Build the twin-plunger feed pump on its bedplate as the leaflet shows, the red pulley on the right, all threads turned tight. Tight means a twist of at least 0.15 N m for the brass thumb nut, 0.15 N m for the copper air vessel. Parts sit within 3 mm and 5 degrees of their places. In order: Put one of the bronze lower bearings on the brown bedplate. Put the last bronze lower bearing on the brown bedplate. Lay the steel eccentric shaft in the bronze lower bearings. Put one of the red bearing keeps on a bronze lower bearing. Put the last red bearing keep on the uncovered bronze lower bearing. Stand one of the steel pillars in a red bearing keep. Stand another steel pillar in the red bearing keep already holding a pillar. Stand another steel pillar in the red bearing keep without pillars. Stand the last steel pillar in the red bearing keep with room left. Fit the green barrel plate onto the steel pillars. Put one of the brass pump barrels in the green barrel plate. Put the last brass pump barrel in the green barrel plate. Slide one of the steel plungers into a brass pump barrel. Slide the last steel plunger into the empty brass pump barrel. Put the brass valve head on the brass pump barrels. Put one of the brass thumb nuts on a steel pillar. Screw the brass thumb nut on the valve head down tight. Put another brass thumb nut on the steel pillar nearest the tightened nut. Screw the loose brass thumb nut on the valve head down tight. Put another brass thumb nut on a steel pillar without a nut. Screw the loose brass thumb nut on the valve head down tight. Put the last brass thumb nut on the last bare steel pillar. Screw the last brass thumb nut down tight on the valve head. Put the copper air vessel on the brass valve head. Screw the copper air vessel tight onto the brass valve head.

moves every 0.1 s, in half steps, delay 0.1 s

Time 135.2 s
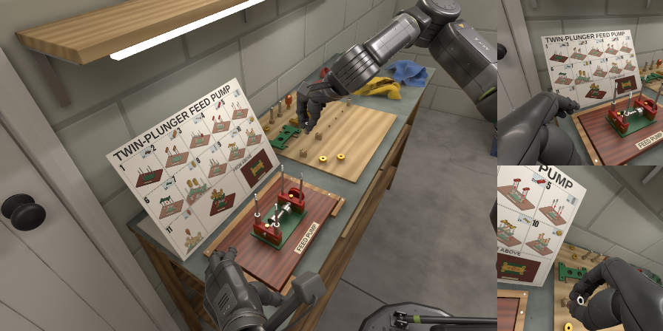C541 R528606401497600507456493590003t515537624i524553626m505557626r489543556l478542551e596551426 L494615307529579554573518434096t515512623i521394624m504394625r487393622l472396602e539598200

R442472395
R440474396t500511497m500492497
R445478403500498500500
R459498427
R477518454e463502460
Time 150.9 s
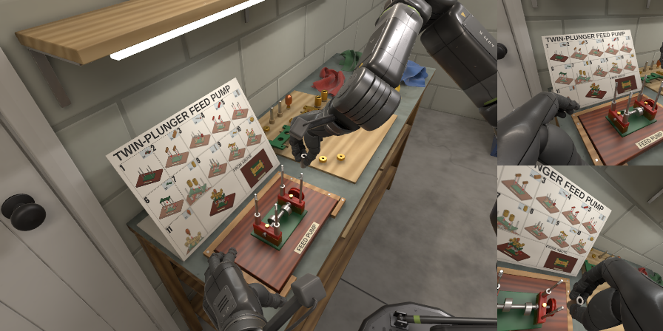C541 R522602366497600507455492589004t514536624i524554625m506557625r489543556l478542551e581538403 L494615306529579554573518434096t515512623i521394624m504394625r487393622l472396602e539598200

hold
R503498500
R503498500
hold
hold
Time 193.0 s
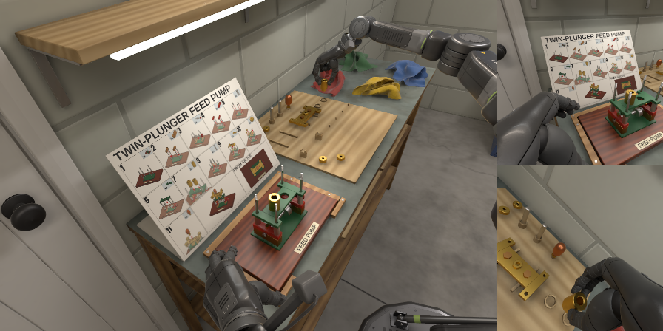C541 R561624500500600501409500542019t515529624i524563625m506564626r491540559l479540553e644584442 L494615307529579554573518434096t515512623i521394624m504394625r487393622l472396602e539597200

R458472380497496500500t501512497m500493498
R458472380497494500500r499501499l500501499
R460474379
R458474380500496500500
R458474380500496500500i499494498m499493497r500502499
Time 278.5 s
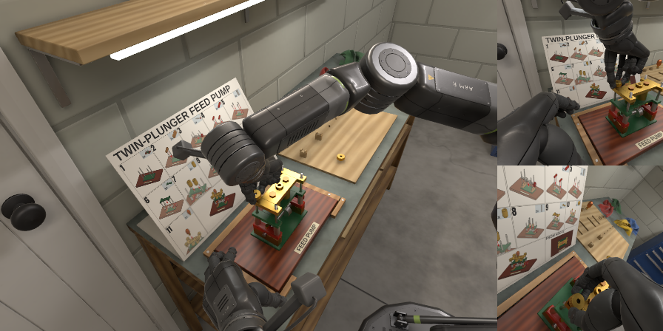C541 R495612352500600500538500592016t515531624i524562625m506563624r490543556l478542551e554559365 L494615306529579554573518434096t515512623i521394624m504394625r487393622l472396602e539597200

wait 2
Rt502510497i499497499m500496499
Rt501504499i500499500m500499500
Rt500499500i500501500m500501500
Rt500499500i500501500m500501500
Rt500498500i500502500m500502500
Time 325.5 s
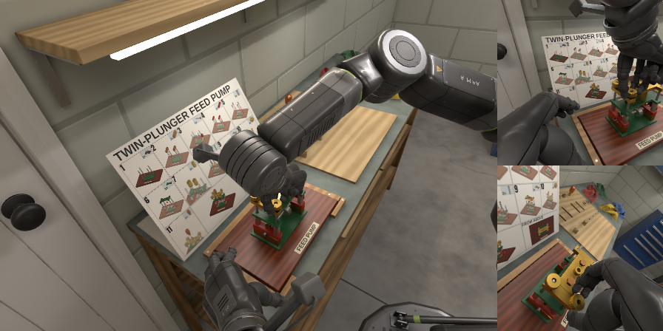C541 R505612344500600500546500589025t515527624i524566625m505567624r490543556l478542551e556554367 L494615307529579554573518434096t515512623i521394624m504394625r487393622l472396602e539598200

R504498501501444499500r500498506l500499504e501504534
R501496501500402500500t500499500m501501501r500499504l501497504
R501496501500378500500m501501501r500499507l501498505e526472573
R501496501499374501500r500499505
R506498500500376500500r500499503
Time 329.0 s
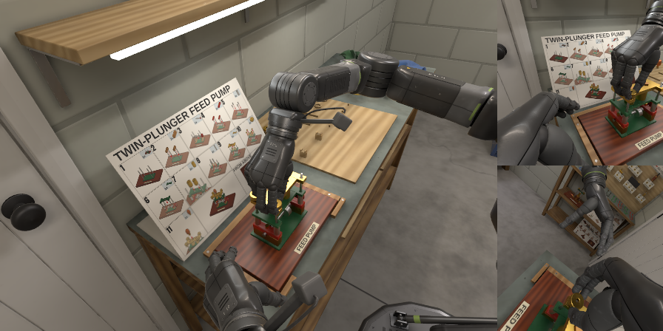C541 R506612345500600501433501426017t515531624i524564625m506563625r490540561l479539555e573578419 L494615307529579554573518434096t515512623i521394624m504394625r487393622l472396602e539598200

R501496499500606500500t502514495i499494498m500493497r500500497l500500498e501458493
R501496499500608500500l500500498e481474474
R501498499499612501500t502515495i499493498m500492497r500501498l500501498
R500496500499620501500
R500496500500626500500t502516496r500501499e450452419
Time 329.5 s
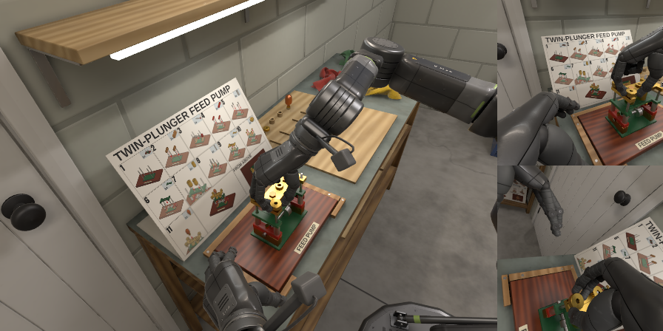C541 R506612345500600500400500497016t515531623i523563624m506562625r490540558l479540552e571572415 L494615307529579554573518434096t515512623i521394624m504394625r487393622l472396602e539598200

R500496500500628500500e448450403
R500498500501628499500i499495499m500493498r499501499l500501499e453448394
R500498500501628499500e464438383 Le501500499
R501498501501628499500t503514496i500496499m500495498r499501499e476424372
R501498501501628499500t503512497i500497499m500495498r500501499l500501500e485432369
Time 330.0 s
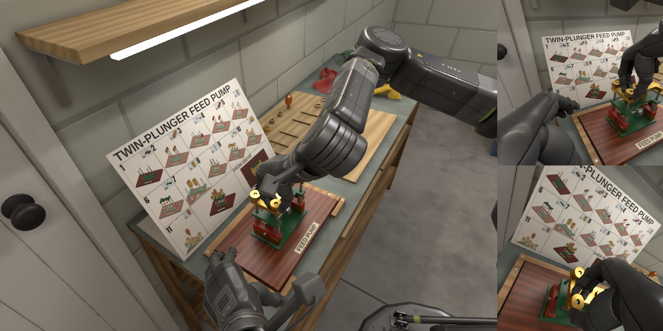C541 R505612344500600499447500585017t514530624i523562625m506562625r490542557l478541551e561560393 L494615307529579554573518434096t515512623i521394624m504394625r487393622l472396602e539598200

R500496503500628500500t503510497i500498499m500496498r500502499
R502498504499630499500t503509498i499499500m500497499e475514409
R502500504499612499500t504508498e481518426
R503498503500568497500t504509498m500496499
hold
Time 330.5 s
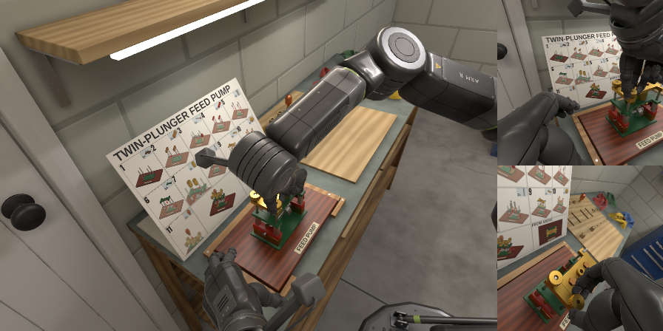C541 R505612344499600501544500590018t514530624i523563625m506563625r490543556l478542551e556554368 L494615306529579554573518434096t515512623i521394624m504394625r487393622l472396602e539598200

R503498503
hold
Rt503507498m500497499
Rt501503500i500499500m500499500
Rt500499500i500501500m500501500
Rt500499500
Rt501499500i500503500m500502500
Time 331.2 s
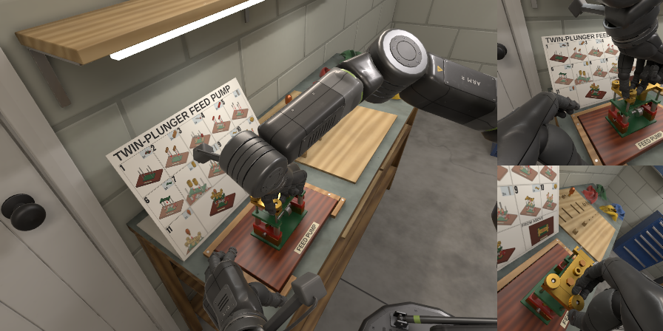C541 R505612345500600501545499589020t513528625i523563625m506563626r490543556l478542551e556554367 L494615307529579554573518434096t515512623i521394624m504394625r487393622l472396602e539598200

Rt501499500i500503500m500503500
Rt501497500i500503500m500503500
hold
Rt500499500m500503500r500499502l500499501
Ri500501500m500502500r500498503l501498503
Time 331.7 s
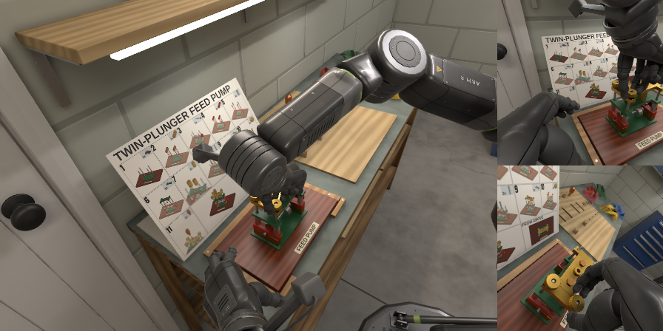C541 R505612345500600500545500589027t514525625i523567625m506567626r490543556l478542551e556554367 L494615307529579554573518434096t515512623i521394624m504394625r487393622l472396602e539598200

R503498500500498500500t501501500r500498507l501498506
R504500501500462500500i501501500r500500504l500499504e504500525
R503498500499418501500r500499503e508498556
R501496501499384501500r500500502l500500502e523476573
R501494501499376501500
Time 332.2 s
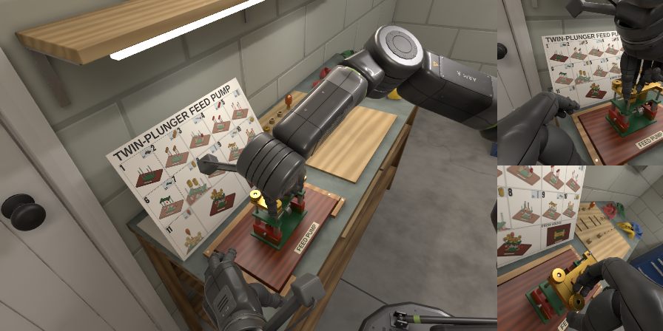C541 R505612344500600500514500599027t515525625i524568625m506568626r490541562l478540556e557554372 L494615306529579554573518434096t515512623i521394624m504394625r487393622l472396602e539598200

R504496501501374501500r500500502e539468582
R504498501500374500500r500500502l501500501
R503498500500374500500
R501498501500374500500r500499501l500500501
R501498501500374500500r500499501l500499501
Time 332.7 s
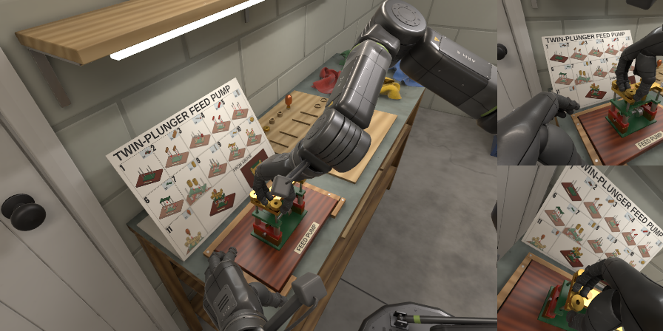C541 R505612344500600500415500552027t515526625i524568625m506568626r490541565l479540559e568550398 L494615307529579554573518434096t515512623i521394624m504394625r487393622l472396602e539598200

R503498503500376500500e545546599
R503498503499382501500
R503500503497392500500e534550567
R501498501497398500500
R501498501499400499500
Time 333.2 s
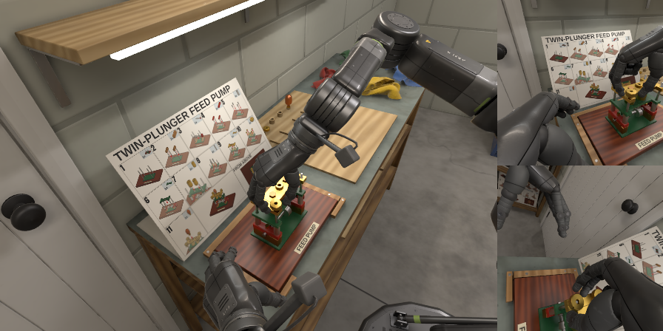C541 R506612344500600501408500461027t515526625i524568625m506568626r490540566l478539560e576561417 L494615307529579554573518434096t515512623i521394624m504394625r487393622l472396602e539598200

R501498501499402499500e488576516
R500498503499400499500e469602498
R501500501499396499500e454608476
R501502501500388500500
R503500500500382500500
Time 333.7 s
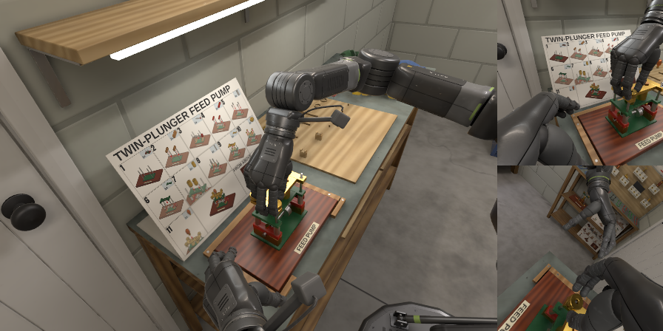C541 R505612345500600501469501405027t515526625i524568625m506568626r490540566l478539560e569582415 L494615307529579554573518434096t515512623i521394624m504394625r487393622l472396602e539598200

R503498500499398501500
R504498498497438500500
R504498501500476500500
hold
R503498503
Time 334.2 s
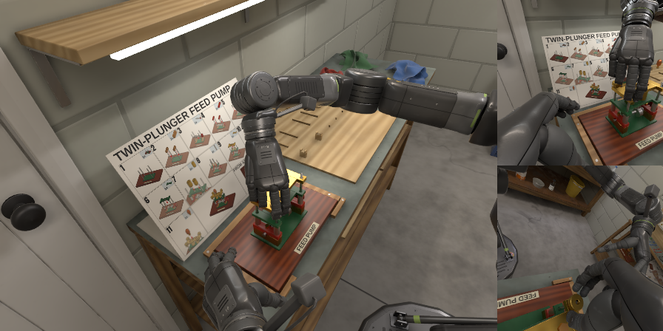C541 R506612344500600500516500401027t515526625i524568625m506568626r490540566l478539560e562584406 L494615307529579554573518434096t515512623i521394624m504394625r487393622l472396602e539598200

Rt500503500i500499500m500497500
Rt500505500i500496500m500494500
Rt500505500
Ri500496501
R503498500500506500500t500504499i499500500m500498499
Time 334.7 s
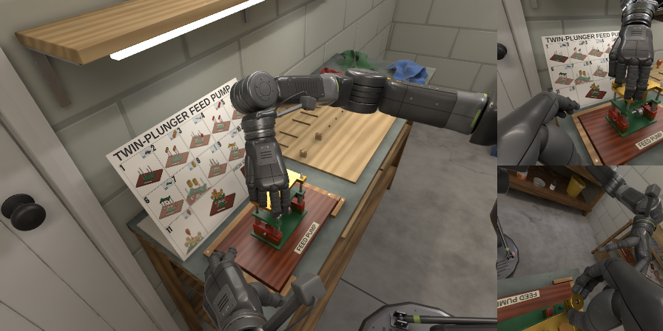C541 R506612344500600500516500401020t515529625i524565625m507563626r490540566l478539560e562584405 L494615307529579554573518434096t515512623i521394624m504394625r487393622l472396602e539598200

R503498500500542500500t501510497i499498499m500496498r500500497l501501498
R501498501500586500500t501508497m500497498e545490560
R503496503500612500500i500499499r500500497l501500497
R504496501499616501500t501509498i500498499m499497499r500500497l500500498
R504496498499610501500t501512497i499495499m499494498r500500497l500500498
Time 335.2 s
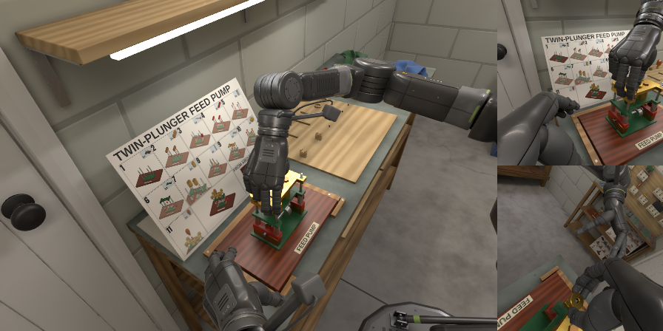C541 R506612345500600501454501411018t515531624i523565625m506563625r490540562l479539556e571581417 L494615307529579554573518434096t515512623i521394624m504394625r487393622l472396602e539598200

R501496499499606501500t502514496i499494498m499493497r500500497l501500498
R501496499499606501500t502515495i499494498m500493497r500500497l501501498
R501496499500608500500i499493498m500492497l500501498e489466482
R501496499500612500500r500501497l500500498
R499496499500616500500t502515495l500500498
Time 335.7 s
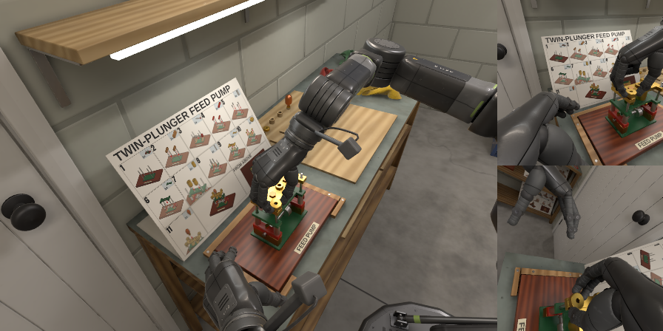C541 R506612345500600500404500471016t515531624i523563624m506562625r490540559l479540553e574573418 L494615307529579554573518434096t515512623i521394624m504394625r487393622l472396602e539598200

R499496499500622500500l500501498
R500496500500628500500e445456406
R500496500501630499500i500495499m500494498r499501499e449450396
R500496500503628500500e457436384
R500498500503626497500e471428375
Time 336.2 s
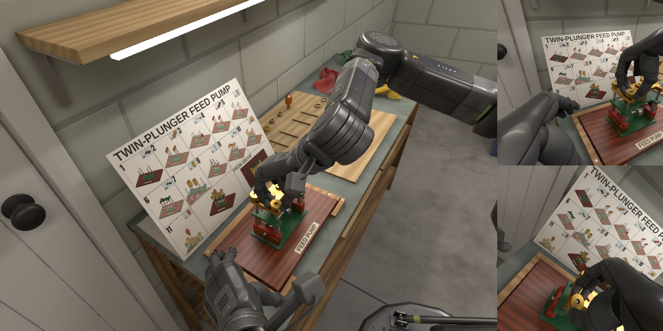C541 R506612344500600499425501566016t514531624i523563625m506562625r490541556l478541551e563564401 L494615307529579554573518434096t515512623i521394624m504394625r487393622l472396602e539598200

R501496501503628497500t504515496i499496499r500502499e485422369
R500496503501630499500t504514497l500501500
R500496503501630501500t504513497m500494498e475510406
R502498504500624500500t504512497i499497499m500495498e478514412
R503496503501586499500t504510497i499498499m500496498
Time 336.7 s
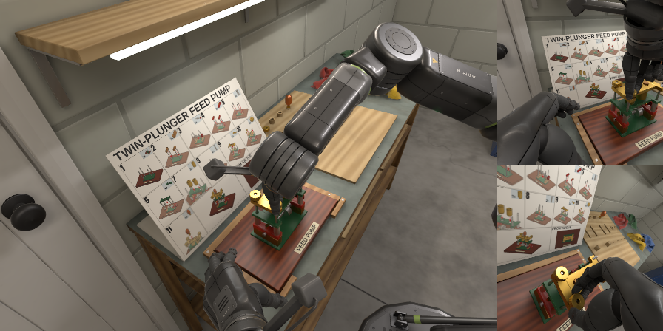C541 R505612344499600500529500596017t514530624i523563625m506562625r490543556l478542551e556554371 L494615306529579554573518434096t515512623i521394624m504394625r487393622l472396602e539598200

Rt504508498i500499500m500497499
R503498503499510499500t504507498
Rt503508498i500497499
hold
Rt502505499i500499499m500498499
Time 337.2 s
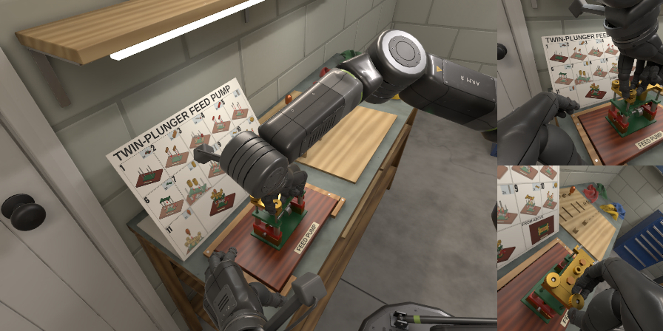C541 R505612344499600500545500589018t515530624i524563625m506563625r490543556l478542551e556555368 L494615307529579554573518434096t515512623i521394624m504394625r487393622l472396602e539598200

Rt500501500i500501500m500501500
Rt500499500i500501501
Rt500499500i500502501m500502500
Rt501498500i500503500m500502500
Rt501498500i500503500m500503500
Rt501497500m500503500
Rt500498500r500499501l500500501
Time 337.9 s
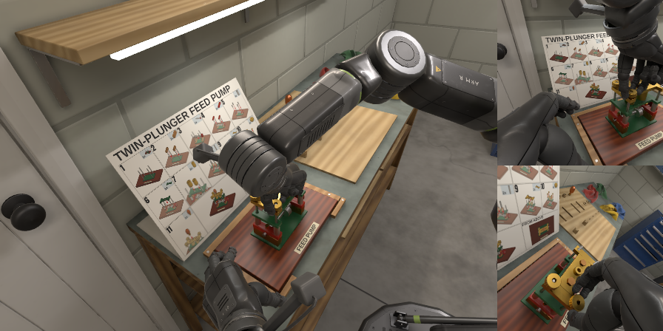C541 R505612345500600500546500589024t514527625i524566625m506566625r490543556l478542551e556555368 L494615307529579554573518434096t515512623i521394624m504394625r487393622l472396602e539598200

Rt500499500i500501500r500498504l501498503
Rm500501500l501497504
R503498503500480500500r500499507l500499504
R503498503500436500500r500499505l500500502e503502541
R501496501500396500500r500499504l500500502
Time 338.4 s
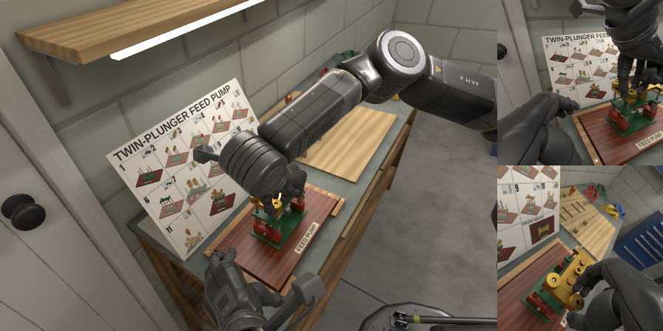C541 R505612345500600500538500592028t515525625i524568625m506568625r490541562l478540556e556554370 L494615307529579554573518434096t515512623i521394624m504394625r487393622l472396602e539598200

R501496501499378501500r500500502e529468572
R503496500500374503500r500500502l500500502e537466581
R504496501501374501500
R503498500500372500500l501500502
R501496501500374500500e544512606
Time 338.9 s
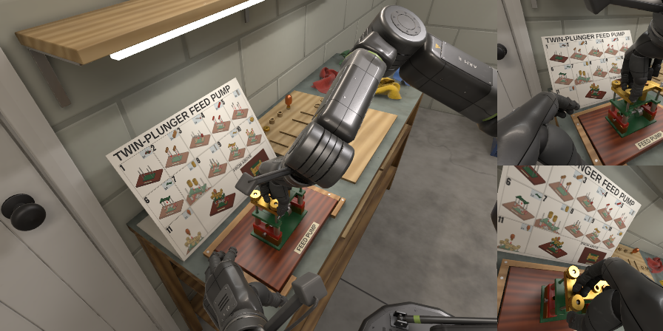C541 R505612344500600500442500581028t515525625i524568625m506568625r490540566l478540558e564550391 L494615306529579554573518434096t515512623i521394624m504394625r487393622l472396602e539598200

R504498501500376500500
R504498501500374500500l500499501e549532600
R504500501499378499500
R501498501497388500500
R500498503497396500500
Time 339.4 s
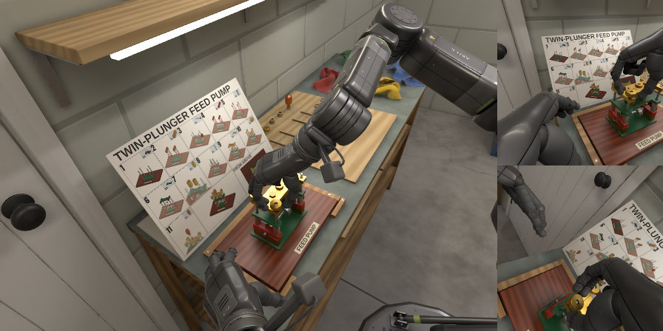C541 R506612344501600501400501492028t515525625i524568625m506568625r490540566l478539560e575558413 L494615307529579554573518434096t515512623i521394624m504394625r487393622l472396602e539598200

R500498503497400500500
R501498501497404500500
R501500501500402500500e479584505
R501498501500396500500e460608485
R503500503500390500500
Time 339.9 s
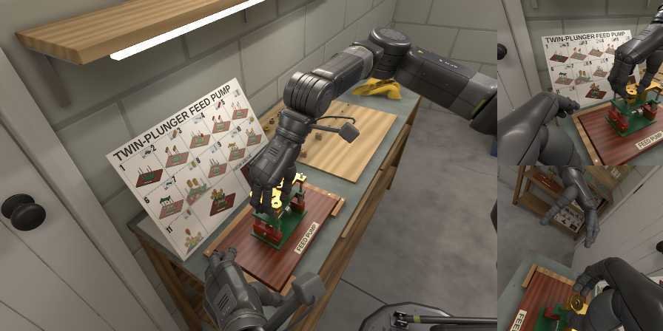C541 R506612344500600501438501421028t515525625i524568625m506568625r490540566l478539560e573576418 L494615307529579554573518434096t515512623i521394624m504394625r487393622l472396602e539597200

R503502503499384499500
R501498501500386500500
R504498498500420500500
R504498498500462500500
hold
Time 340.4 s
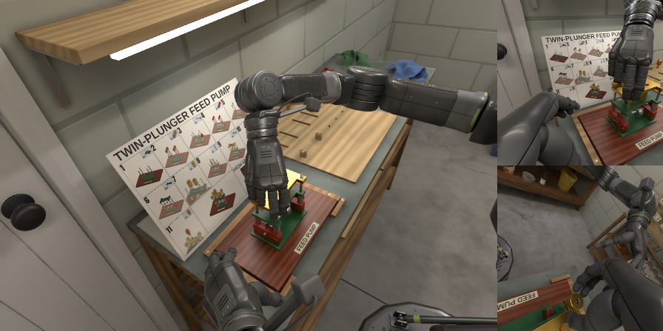C541 R505612344500600500515500401028t515525625i524568625m506568625r490540566l478539560e562584406 L494615306529579554573518434096t515512623i521394624m504394625r487393622l472396602e539598200

R503498503
hold
hold
hold
R503498503
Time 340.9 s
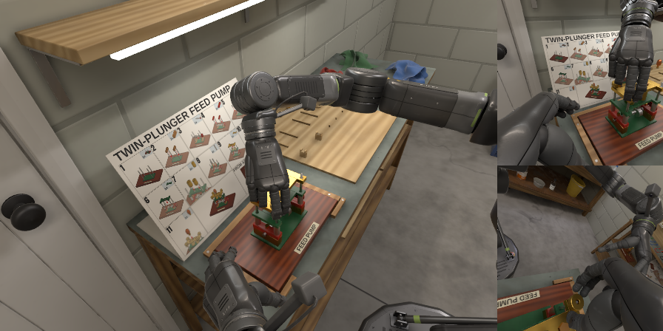C541 R506612344500600500516500401028t515525625i524568625m506568625r490540566l478539560e562584405 L494615307529579554573518434096t515512623i521394624m504394625r487393622l472396602e539598200

hold
hold
hold
Rt500504500i500497500m500497500
Rt500506500i500495500m500495500
Ri500495500m500495500
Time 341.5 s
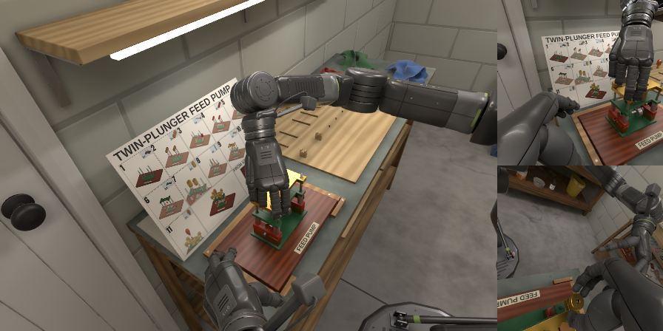C541 R506612344500600500516500401022t515528625i524566625m506566625r490540566l478539560e562584405 L494615307529579554573518434096t515512623i521394624m504394625r487393622l472396602e539598200

R503498500500508500500t501504499i500498499m500498499
R501498501500546500500t501508498i500497499m500497499r500500498l501501498
R501498501500590500500t501513496i499495499m500495498r500500497
R504496501499612501500t502515496i499495499m500495498l501500497e558478570
R504496501499614501500t502514496i499494498r500500497l501500497
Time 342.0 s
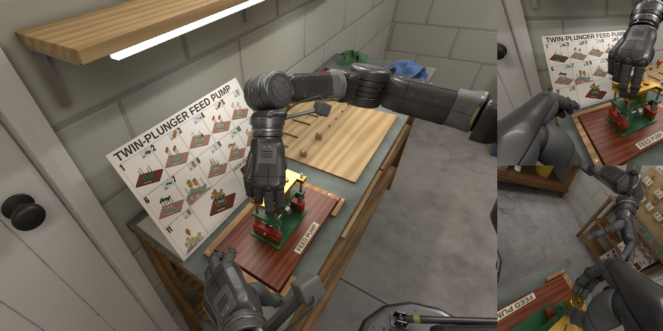C541 R506612345500600501469501405017t514531624i524563625m506563625r490540563l479540558e569583414 L494615307529579554573518434096t515512623i521394624m504394625r487393622l472396602e539598200

R503496500499610501500i499493498m500494498r500500497
R501498499499608501500t502512497r500500497l500500498
R501496499500606500500t502511497i499494498r500500497l500500498
R501498499500608500500t502510497m499495498l500500498e487472482
R501498499500610500500t502509498i499496499m499497499r500501497l500501498
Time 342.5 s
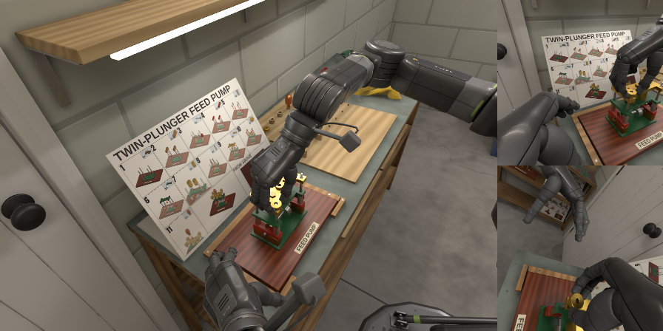C541 R506612345500600501410501456017t514531624i524563625m507563625r490540559l479540554e574574419 L494615307529579554573518434096t515512623i521394624m504394625r487393622l472396602e539597200

R500498500500618500500t502508498l500501498
R500496500500624500500m500497499e450454421
R500498500500628500500i499497499r499501499l500501499e447456407
R501498501500628500500m500498499l500501499e449456396
R501498501501628499500t502508498r500502499e457444387
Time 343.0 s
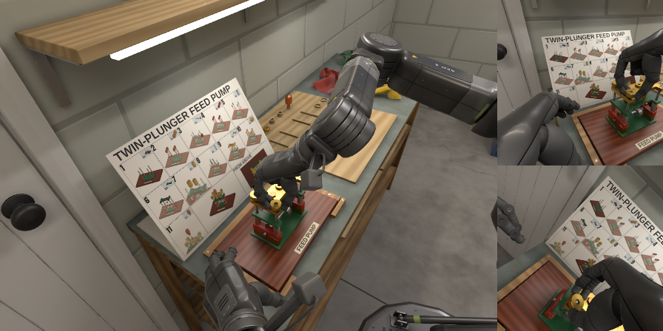C541 R506612344500600499420500559017t514530624i523563625m506563625r490541557l478541552e563564401 L494615307529579554573518434096t515512623i521394624m504394625r487393622l472396602e539598200

R501498501503628497500e474424375
R503498503503628497500t502509498m500497499e488420372
R502496504501628499500t503510497
R502496504500630500500t503511497i500496499e475512409
R503500503499620499500e478518417
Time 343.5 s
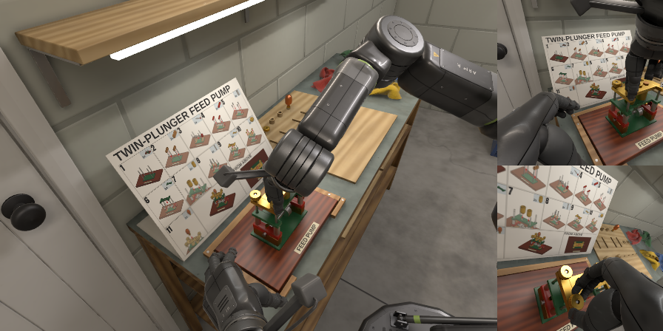C541 R505612344499600500511500599017t514530624i523563625m506563625r490543556l478542551e557554375 L494615306529579554573518434096t515512623i521394624m504394625r487393622l472396602e539598200

R503498503499582499500m500496498
hold
hold
hold
hold
Rt502506499i499498500m500498500
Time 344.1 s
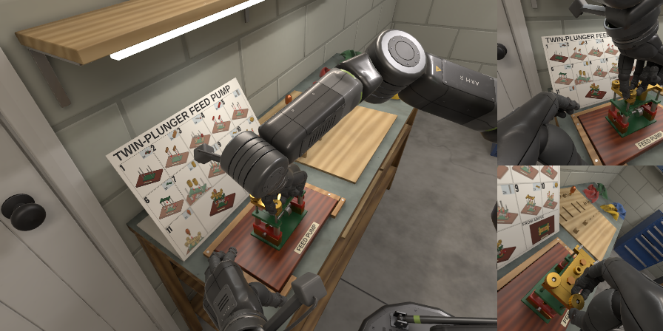C541 R505612344499600500545500589018t513530624i524562625m506563625r490543556l478542551e556555368 L494615307529579554573518434096t515512623i521394624m504394625r487393622l472396602e539598200

Rt500499500i500499500m500499500
Ri500501500m500501500
Rt500499500i500502500m500502500
Rt501499500i500503500m500503500
Rt501498500i500504500m500503500
Ri500502500
R504498501500500500500t500498500
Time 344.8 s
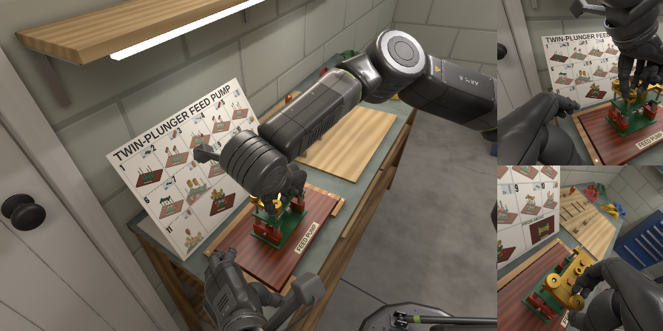C541 R505612345500600500545500589023t514527624i524565625m506566625r490543556l478542551e556555368 L494615307529579554573518434096t515512623i521394624m504394625r487393622l472396602e539598200

Rt501499500i500501500m500501500r500498503l500499504
Rr500498506l500499503
R503498500500476500500i500502501m500501501r500499504l501498506
R503498500500432500500r500500502e503502541
R501496501500392500500i500501500r500500502l500500503e517482562
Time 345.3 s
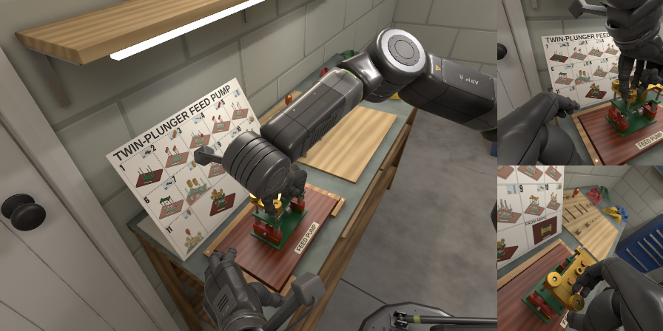C541 R505612344500600500537500593027t515525624i524568626m506568625r490541561l479540556e556554368 L494615307529579554573518434096t515512623i521394624m504394625r487393622l472396602e539598200

R503496503500376500500l500500502
R503496503501374501500r500500502e539464579
R503496500500374500500r500500502
R503498500500374500500m500501500l500500501
R503498500500374500500r500500502
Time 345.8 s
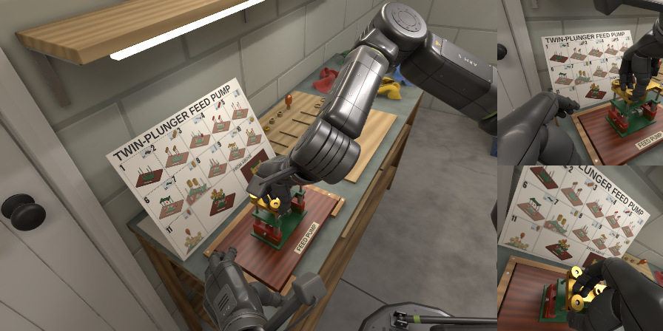C541 R505612344500600500441500580027t515525624i524568625m506568626r490541564l479539559e563549386 L494615307529579554573518434096t515512623i521394624m504394625r487393622l472396602e539598200

R504498501499374501500
R503498503497374500500e548542604
R503500503499378499500
R501498501499388501500
R501498501499396501500
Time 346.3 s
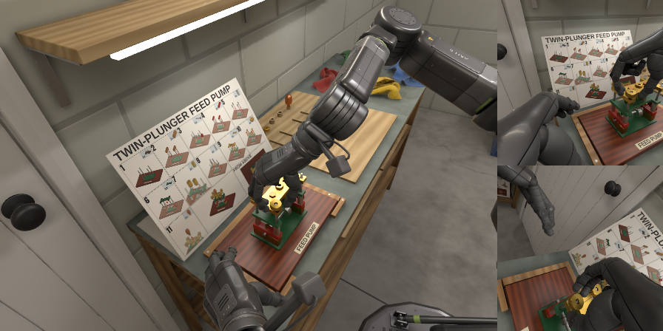C541 R506612344500600501402500481028t515525624i524568625m506569626r490541565l478539560e575559414 L494615307529579554573518434096t515512623i521394624m504394625r487393622l472396602e539598200

R500498503497402500500
R500498503499404499500
R500500503499402499500e476586502
R501498501499396499500e457610482
R503502503499390499500
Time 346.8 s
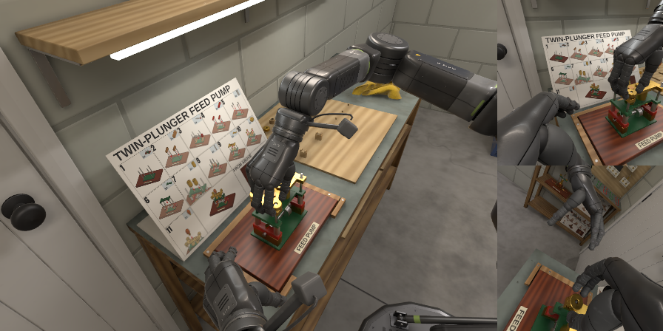C541 R506612344500600501440501420028t515525624i524568625m506569626r490541565l478539560e575571419 L494615307529579554573518434096t515512623i521394624m504394625r487393622l472396602e539598200

R503502503500384500500
R503498500500388500500
R503496497500424500500
R504496498500466500500
R503498503
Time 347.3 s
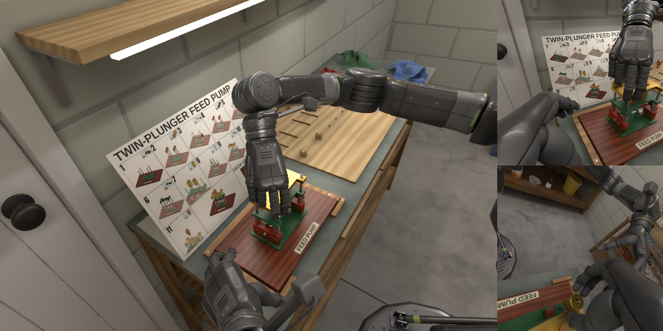C541 R505612344500600500514500401028t515525624i524568625m506569626r490541565l478539560e562584406 L494615306529579554573518434096t515512623i521394624m504394625r487393622l472396602e539598200

hold
Rt500501500m500499500
Rt500505500i500495500m500495500
hold
Rt500504500i500495500m501495500
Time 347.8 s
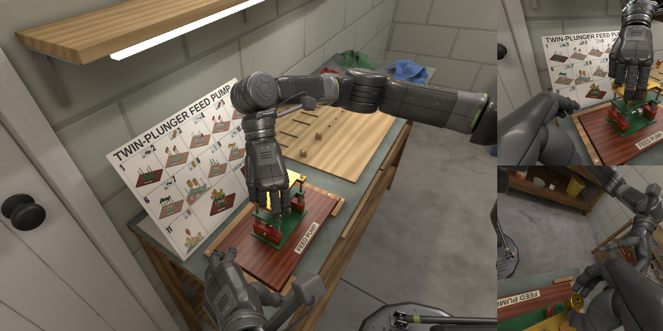C541 R506612344500600500516500401023t515528624i524566625m506566626r490541565l478539560e562584405 L494615307529579554573518434096t515512623i521394624m504394625r487393622l472396602e539598200

Rt501504499i500499500m500498499
R501498501500530500500t501509497i499497499m500497498r500500498l501500498
R501498501500574500500t501514496i499495498m500495497r500500497
R503498503500608500500t501512496m500496498l501500497e555484570
R504496501499614501500t501511497r499500497
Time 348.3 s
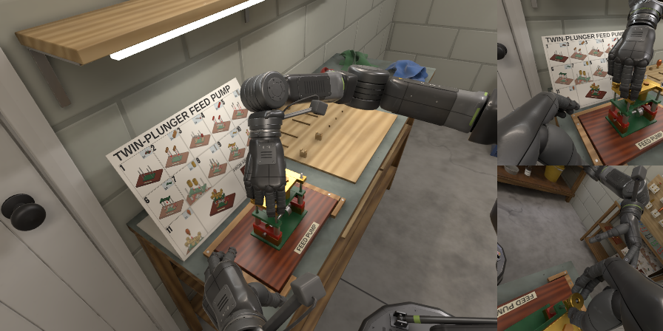C541 R505613345500600501476501403017t515531624i524563625m506563624r491541563l479539557e568583413 L494615307529579554573518434096t515512623i521394624m504394625r487393622l472396602e539598200

R503496500499610501500r499500497l500500498
R501498499499606501500t502512496i499494498m500494498l500500498
R501498499499608501500t502514496i499493498r500501497l500501498
R501496499500610500500l501501498
R501496499500614500500t502515495m499494498r500501497l500501498
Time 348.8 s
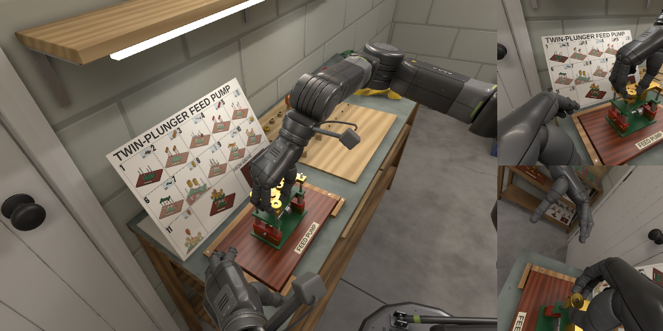C541 R506613345500600501409500458016t515531624i524563625m506563624r490541559l479540554e574573418 L494615307529579554573518434096t515512623i521394624m504394625r487393622l472396602e539598200

R501496499500618500500l500501498
R500498500499624501500
R500498500500628500500t502514496r500501498l500501498e444464410
R499498501500628500500e445462398
R500498500501628499500e453450389
